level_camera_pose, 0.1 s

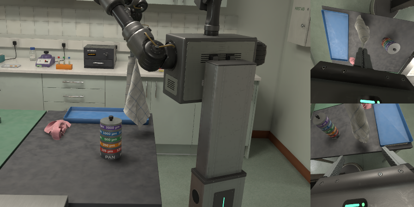R 138 470 1779, -74 67 -11, -14 0 99, 110. L -110 287 1742, 0 100 0, -4 0 -100, 2. Base. Camera 743, 1 30 95, 100 -5 0
R535617695426567489486500599110 L472572686500600500496500400002 B500500500

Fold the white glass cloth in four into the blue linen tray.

R534617695427567489486500599110 L474572686500600500496500400000
